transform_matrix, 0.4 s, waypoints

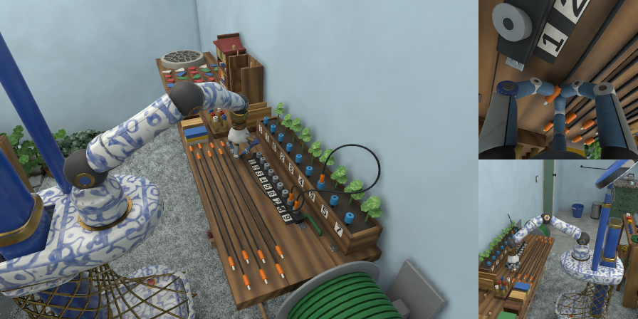R 575 228 9, -2 5 -100, -100 -1 2, 8, tips 0 -16 131, 9 7 131, -6 7 130. Base. Camera 278 -726 750, 24 76 -61, 95 -32 -3
matrix: 0.010 -1.000 -0.024 0.575 -0.998 -0.012 0.055 0.228 -0.055 0.024 -0.998 0.009; gripper: 0.008; thumb: 0.000 -0.016 0.131; index: 0.009 0.007 0.131; middle: -0.006 0.007 0.130
base: 0.000 0.000 0.000

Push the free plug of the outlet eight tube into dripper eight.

matrix: 0.194 -0.981 -0.003 0.578 -0.981 -0.193 -0.025 0.225 0.024 0.008 -1.000 0.089; gripper: 0.016; thumb: 0.000 0.008 0.113; index: -0.017 -0.010 0.100; middle: 0.018 -0.010 0.102
